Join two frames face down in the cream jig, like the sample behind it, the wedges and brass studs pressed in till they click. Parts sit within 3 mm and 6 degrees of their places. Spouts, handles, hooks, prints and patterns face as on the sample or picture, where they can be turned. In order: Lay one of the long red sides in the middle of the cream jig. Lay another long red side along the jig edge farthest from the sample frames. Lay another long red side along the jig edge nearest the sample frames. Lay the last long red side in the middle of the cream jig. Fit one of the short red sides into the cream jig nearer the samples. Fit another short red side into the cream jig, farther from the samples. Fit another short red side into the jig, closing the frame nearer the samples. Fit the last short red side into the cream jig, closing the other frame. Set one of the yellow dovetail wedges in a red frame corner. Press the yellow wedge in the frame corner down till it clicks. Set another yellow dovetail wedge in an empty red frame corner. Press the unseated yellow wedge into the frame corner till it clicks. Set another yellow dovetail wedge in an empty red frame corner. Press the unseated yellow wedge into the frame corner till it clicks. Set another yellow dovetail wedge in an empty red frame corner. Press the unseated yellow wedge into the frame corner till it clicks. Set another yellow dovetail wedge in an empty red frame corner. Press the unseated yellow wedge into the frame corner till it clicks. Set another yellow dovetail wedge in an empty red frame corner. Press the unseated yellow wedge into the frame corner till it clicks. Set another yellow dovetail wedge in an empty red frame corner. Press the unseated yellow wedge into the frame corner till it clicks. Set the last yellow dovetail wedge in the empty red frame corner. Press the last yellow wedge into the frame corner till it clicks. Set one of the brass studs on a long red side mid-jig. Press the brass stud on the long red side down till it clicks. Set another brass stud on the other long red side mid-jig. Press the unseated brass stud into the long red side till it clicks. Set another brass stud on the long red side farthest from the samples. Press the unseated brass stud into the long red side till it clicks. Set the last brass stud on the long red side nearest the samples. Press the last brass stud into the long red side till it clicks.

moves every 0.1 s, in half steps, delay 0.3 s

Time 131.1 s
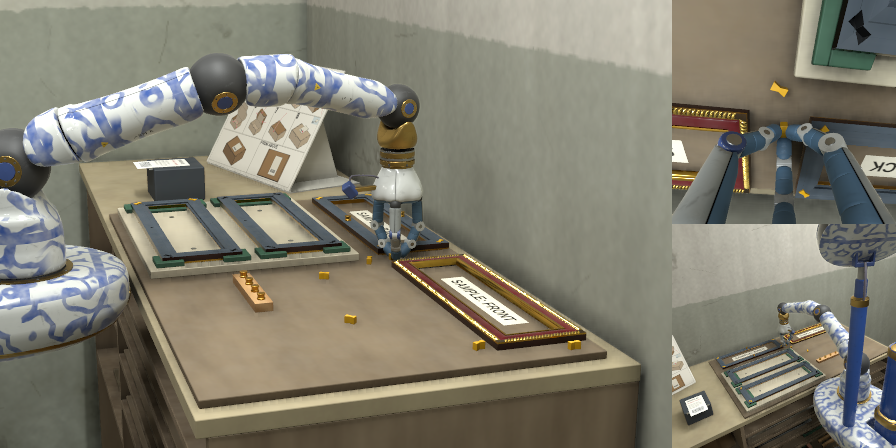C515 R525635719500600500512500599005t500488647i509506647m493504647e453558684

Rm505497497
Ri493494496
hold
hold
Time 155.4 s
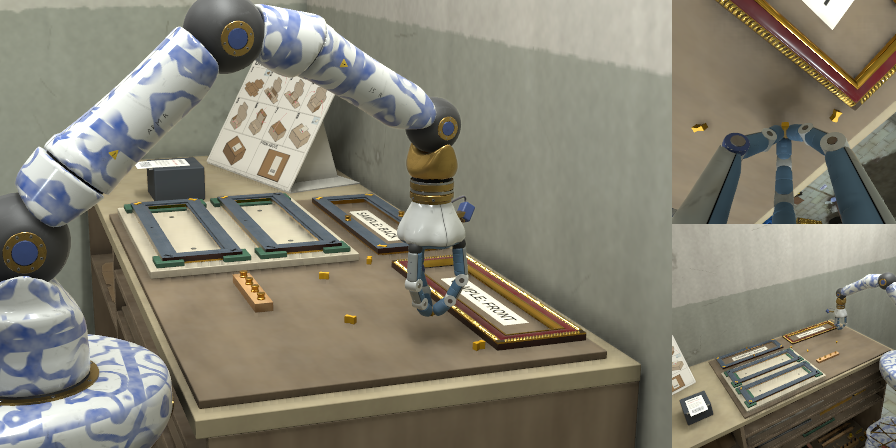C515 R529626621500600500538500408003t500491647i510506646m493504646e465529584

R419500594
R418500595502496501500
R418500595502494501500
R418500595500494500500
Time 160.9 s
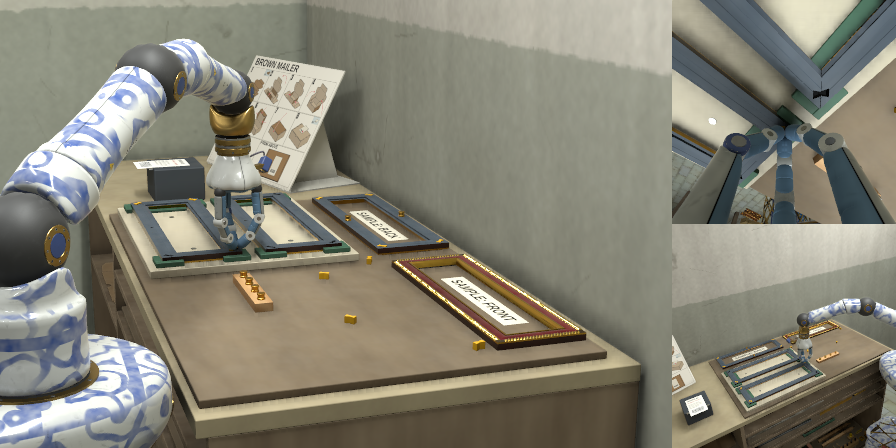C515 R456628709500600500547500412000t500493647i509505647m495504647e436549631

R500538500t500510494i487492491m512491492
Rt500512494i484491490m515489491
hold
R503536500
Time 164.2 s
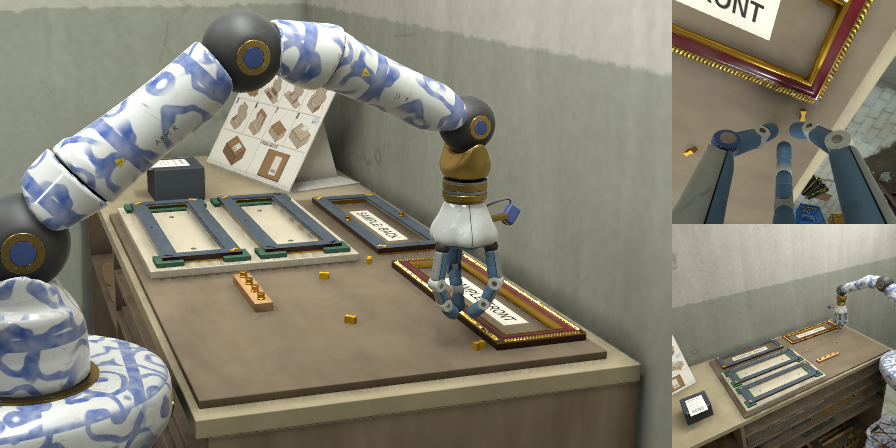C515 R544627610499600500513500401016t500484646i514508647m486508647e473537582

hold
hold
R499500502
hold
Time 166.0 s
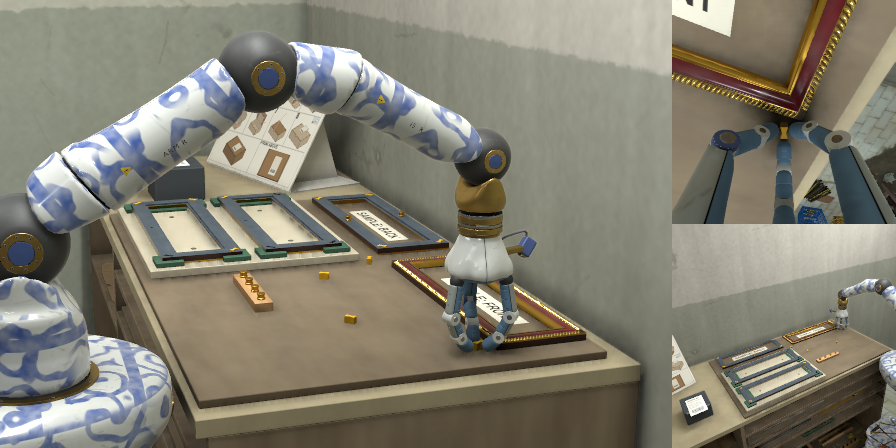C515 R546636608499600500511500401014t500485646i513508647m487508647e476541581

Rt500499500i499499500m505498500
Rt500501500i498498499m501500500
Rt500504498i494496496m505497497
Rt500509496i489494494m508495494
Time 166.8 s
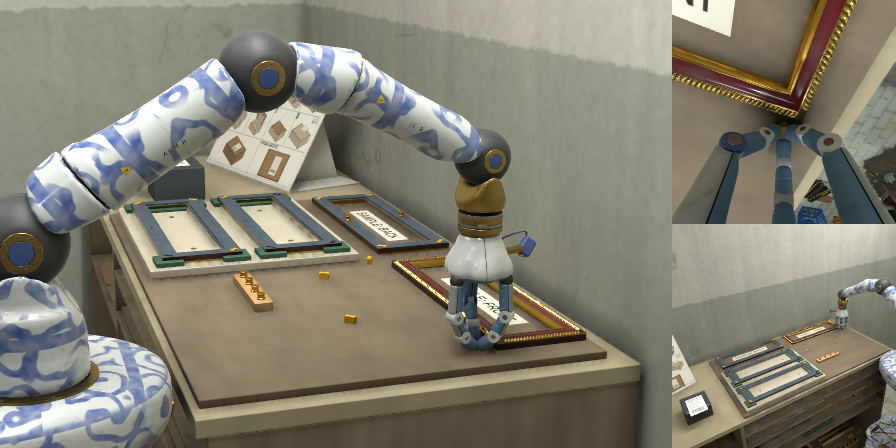C515 R546636608499600500511500401002t500489646i508505647m493504646e476541581

R500476500
R499464502
R495458503500498500500
R477464518500490500500
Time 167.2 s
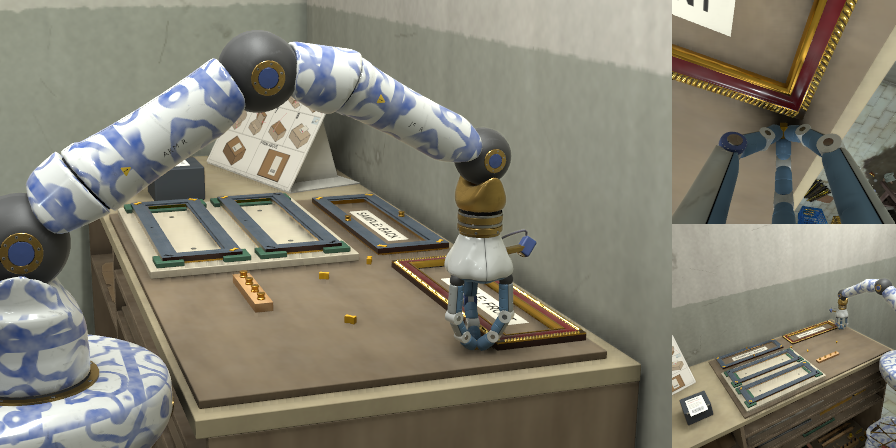C515 R546634608499600500511500401002t500490646i507505647m493504646e475540581

R456476534500478500500
R431488554500466500500
R412496567500458500500e460460511
R403498575500452500500e458462512
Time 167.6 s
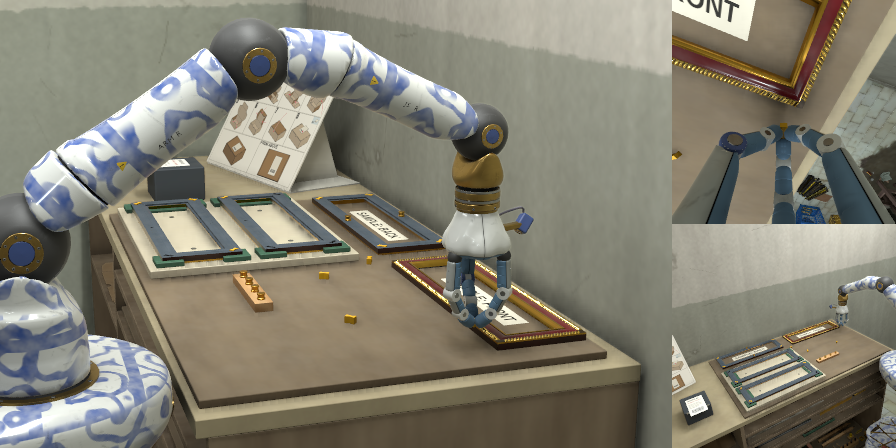C515 R543626611500600500516500401002t500490646i507505647m493504646e471535582

R402498577500450500500e460468516
R400500578499450502500
R402500577499450502500
R402500577502450501500
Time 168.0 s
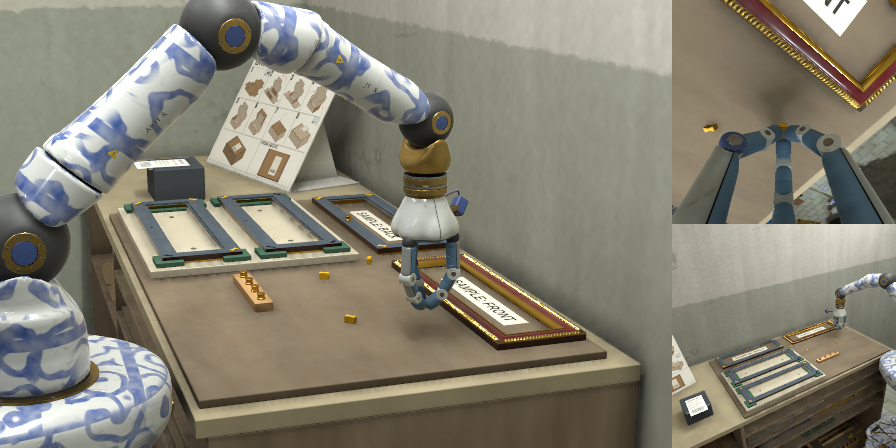C515 R524625625500600500547500412002t500490646i507505647m493504646e461526585

R400500578502452501500
R400500578499452502500
R400498578499450502500
R402500577502450501500
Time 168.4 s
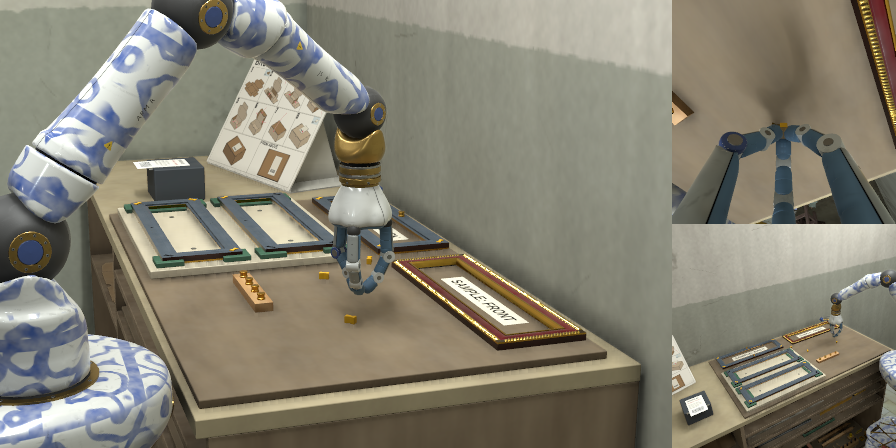C515 R502625642500600500577500436002t500490646i507505647m493504646e454522590

R402500577502450501500i492493495m507497496
R402500577500450500500
R403498578500452500500e486514538
R400500578502452501500
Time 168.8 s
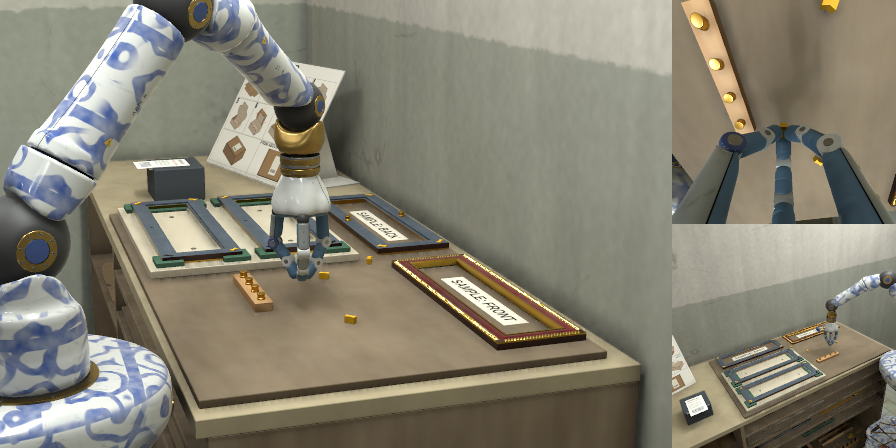C515 R480626660500600500595500469002t500490646i507505647m493504646e448522598

R402500577502450501500
R402500577500450500500
R402498577500452500500
R406500575502454501500
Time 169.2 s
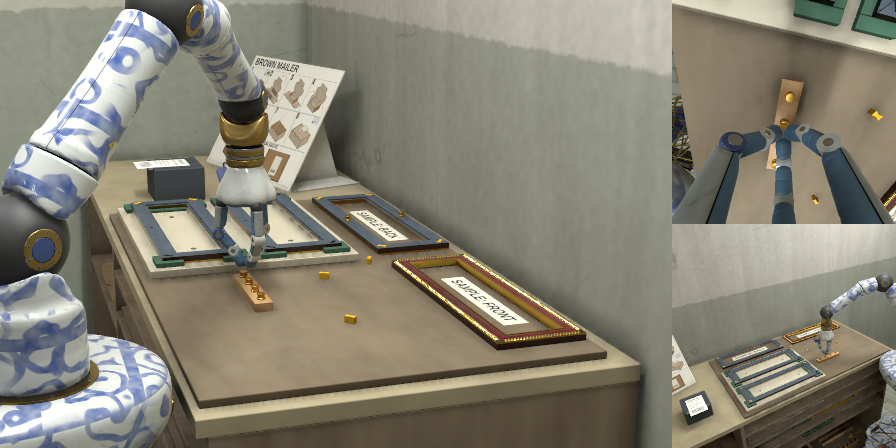C515 R459626677500600500600500506002t500490646i508504647m493504646e444526607

R411500569502456501500
R438500550500468500500
R460502532500480500500
R481504513502490501500
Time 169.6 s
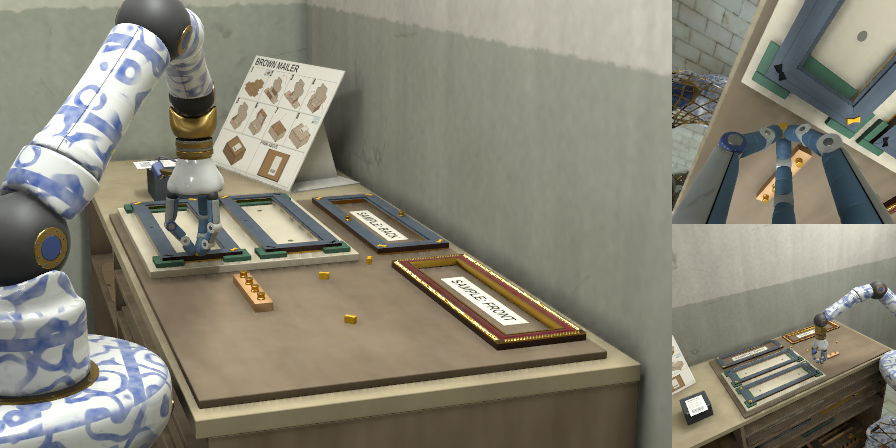C515 R438625694500600499591500541002t500490646i508504647m493504646e438534619

R495506503
hold
hold
Rm506496497
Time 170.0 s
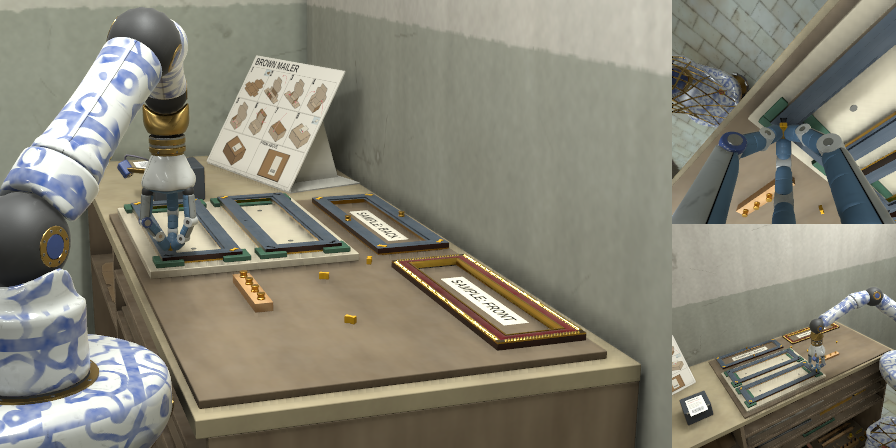C515 R430626699500600499585501553002t500490646i508504647m493504646e436537623

hold
R500500500
R497504500500498500500
R497508500500496500500
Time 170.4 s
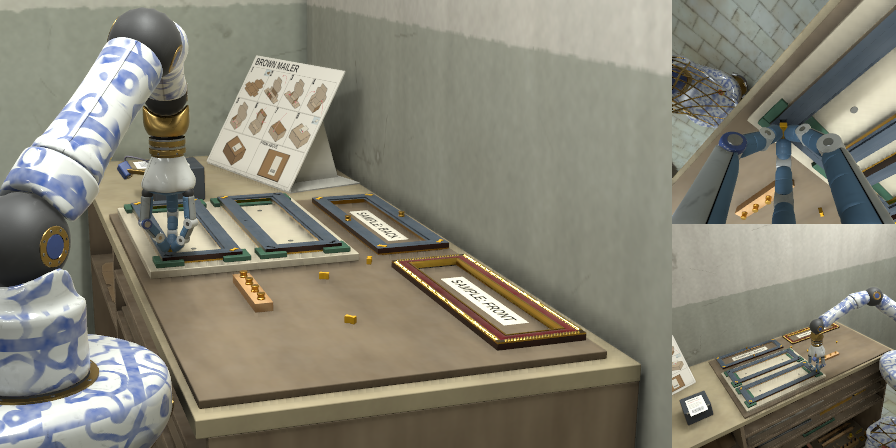C515 R430627700500600499585501553002t500490646i508504647m492504646e436537623

R498508499
R498506499
R502502501
R505502504
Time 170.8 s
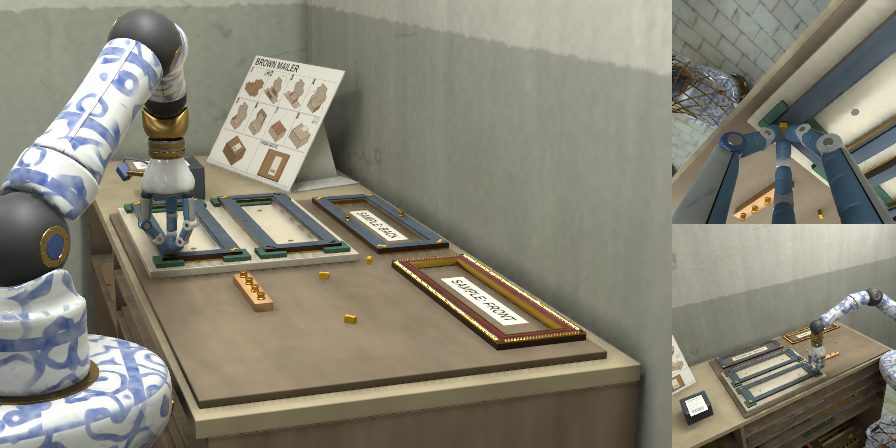C515 R430628700500600499584501555002t500490646i508504647m492504646e436537623

R503502500
R500502494
R500502497
R502502501i493494495m505497497
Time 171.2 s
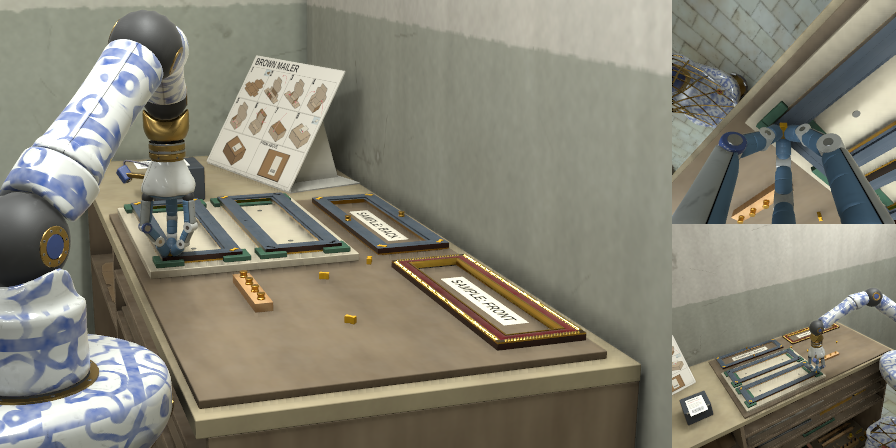C515 R430628700500600499584501555002t500489646i508504647m492504646e436538624

Ri492494495m506496497
R500502500
Rm506497496
hold
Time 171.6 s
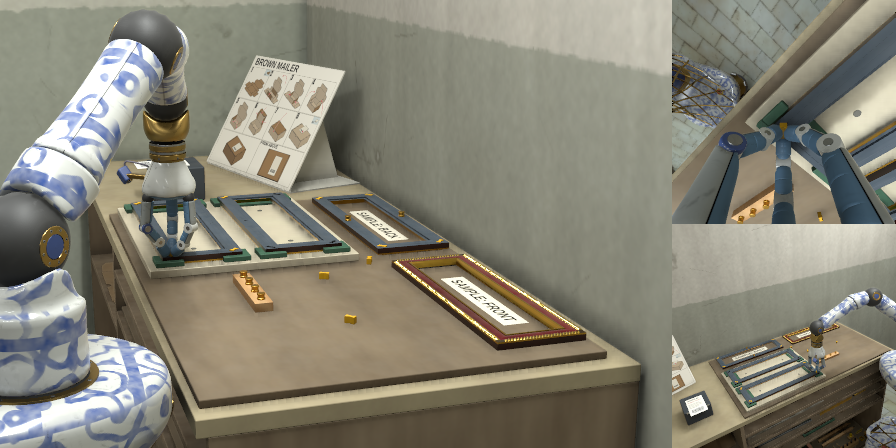C515 R431629700500600500584501555002t500489646i507504646m492504646e436538624

Rt500505497i494495496m505497497
Rt500502499i498498499m502499499
Rt500499500i501500500m500500501
R500500500t500499500i501501500m499501500
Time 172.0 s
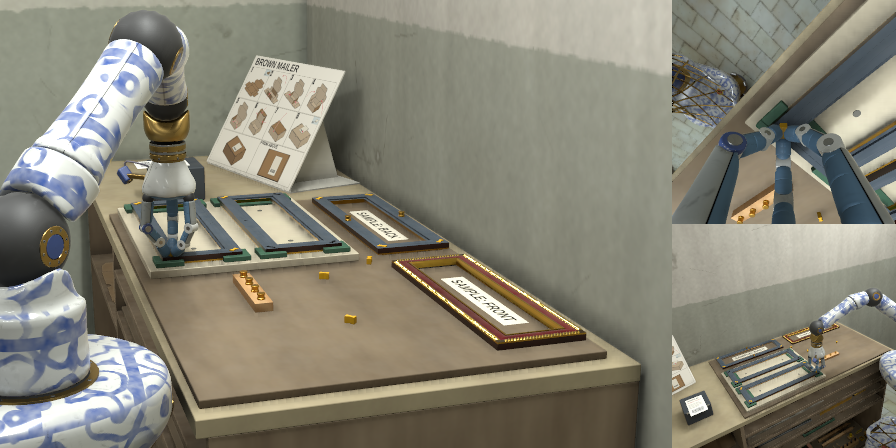C515 R430629700500600500584501555002t500489646i507504646m492504646e436538624

Rt500498500i502501500m498501500
Rt500498500i502501500m497502500
Rt500498500i502501500
Ri502501500
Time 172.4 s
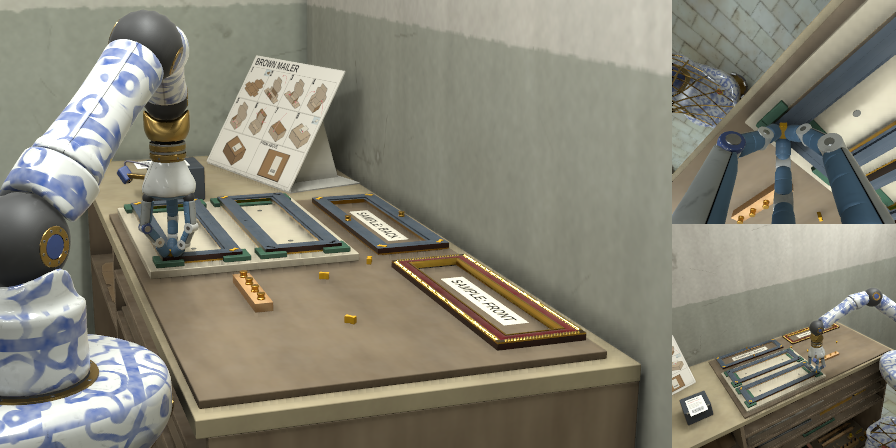C515 R431628700500600500584501555005t500488647i509505647m491504647e436538624

hold
Rt500499500
hold
hold
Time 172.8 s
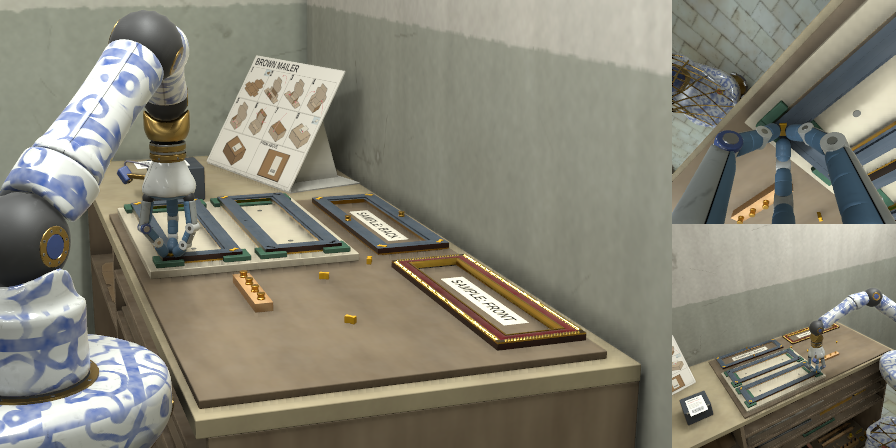C515 R430629700500600499584501555010t500486646i511506646m489505646e436538624

R495494503t500504500i496498500m504499500
R489490507
R491494505t500505500i496498500m505498500
R499502502t500504500i496497500m504498500
R500510500t500504500i496497500m504498500
R500518500t500505500
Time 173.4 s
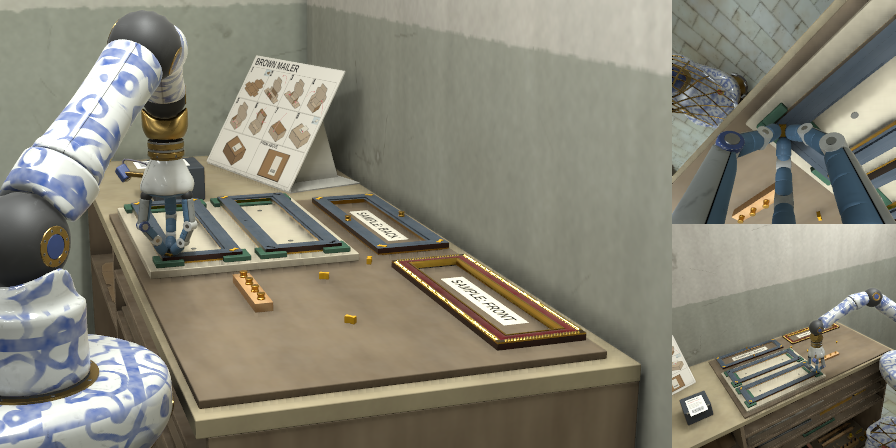C515 R429627701500600499584501555004t500489646i508505647m492505647e435538624

R500528500t500501499i497499498m502499499
R499536502t500504498i493497496m506497498
R497536500t500508495i488494493m510495495
R497536500t500513494i484492490m515492492
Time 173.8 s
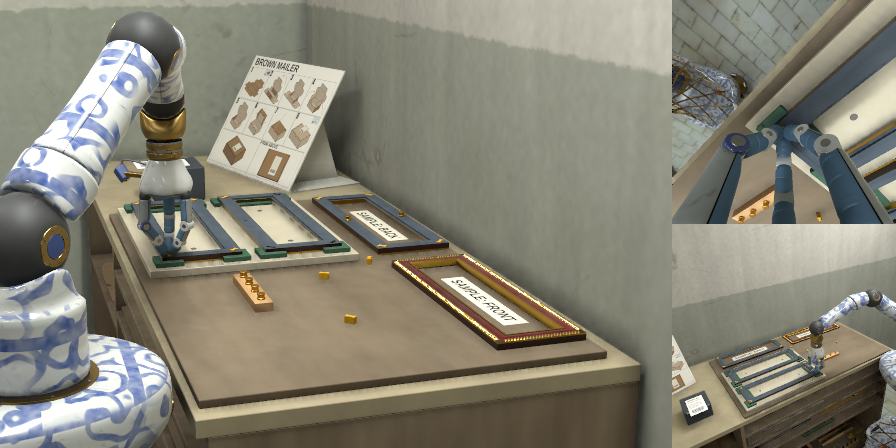C515 R429628701500600500584500555000t500491648i507503648m494503646e435538624

Ri483491490
hold
R499532502t500512494i484491490
R499514502t500505496i491495494m507496496
